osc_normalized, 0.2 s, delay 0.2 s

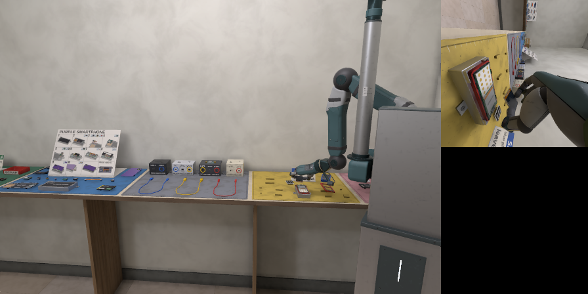R 159 485 920, 58 48 -66, -52 84 16, 16, tips 17 25 107, 17 68 108, 6 44 67. Base. Camera -1214 -29 1405, 79 58 -22, 59 -81 -1

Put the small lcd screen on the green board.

[-0.003, -0.006, -0.006, 0.012, -0.001, -0.003, 0.72, 0.000, 0.000, 0.000, 0.000, 0.000, 0.000, 0.000, 0.000, 0.000, 0.000, 0.000, 0.000]
